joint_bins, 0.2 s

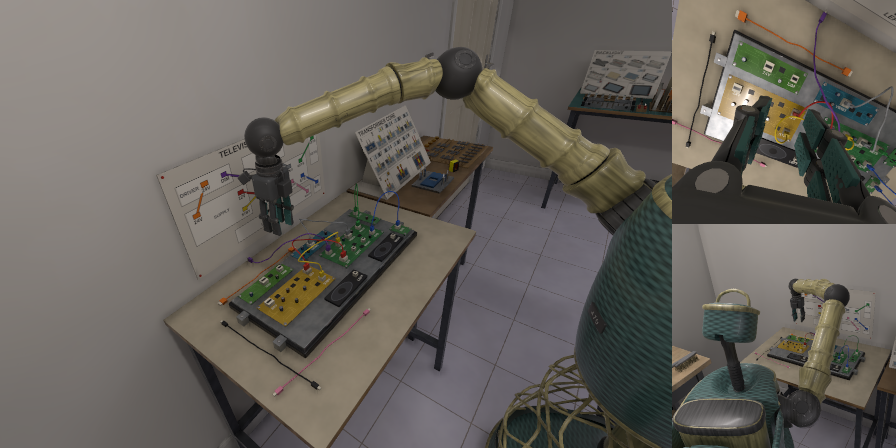R joints 127 19 45 70 132 77 50, 913 -149 235, 4 -2 -100, -31 -95 1, 40. Torso joints 517. Base. Camera 584 549 718, 20 -81 -55, -98 -20 -7

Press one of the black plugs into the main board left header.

132 111 118 129 109 100 164 91 128 128 128 128
